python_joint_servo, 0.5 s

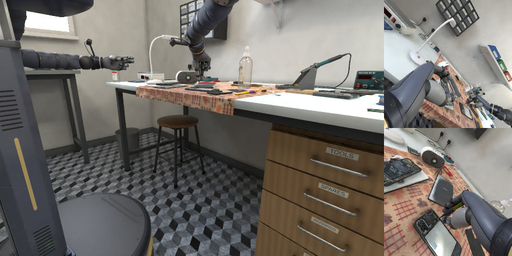R joints 52 45 -78 99 21 -44 56, 585 -147 818, 19 6 -98, 93 31 20, 5, tips 14 35 125, 24 56 126, 7 54 126, -10 41 61, -21 40 56. L joints -17 27 7 103 121 -36 -4, 470 231 905, 29 -96 0, -96 -29 0, 35, tips 15 -22 124, 24 -72 125, 6 -72 125, -10 -40 66, -22 -39 59. Torso joints 704. Base. Camera -222 -693 856, 77 56 -29, 59 -81 0
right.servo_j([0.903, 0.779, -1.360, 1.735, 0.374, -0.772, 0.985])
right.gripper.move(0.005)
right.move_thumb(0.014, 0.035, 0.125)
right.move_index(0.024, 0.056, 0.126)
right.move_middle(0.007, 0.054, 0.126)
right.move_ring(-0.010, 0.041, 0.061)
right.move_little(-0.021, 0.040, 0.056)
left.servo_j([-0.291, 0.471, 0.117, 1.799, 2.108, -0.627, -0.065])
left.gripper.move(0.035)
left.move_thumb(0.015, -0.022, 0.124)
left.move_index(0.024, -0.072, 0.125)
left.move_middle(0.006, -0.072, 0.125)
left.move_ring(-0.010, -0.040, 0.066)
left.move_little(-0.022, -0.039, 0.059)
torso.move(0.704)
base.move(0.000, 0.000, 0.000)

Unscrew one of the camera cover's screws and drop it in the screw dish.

right.servo_j([1.180, 0.812, -1.715, 1.573, 1.034, -0.335, 0.305])
right.gripper.move(0.000)
right.move_thumb(0.015, 0.042, 0.123)
right.move_index(0.023, 0.053, 0.125)
right.move_middle(0.006, 0.052, 0.125)
right.move_ring(-0.010, 0.041, 0.062)
right.move_little(-0.021, 0.039, 0.056)
left.servo_j([-0.285, 0.473, 0.113, 1.795, 2.106, -0.625, -0.061])
left.move_thumb(0.016, -0.022, 0.124)
left.move_index(0.024, -0.071, 0.125)
left.move_little(-0.021, -0.039, 0.059)
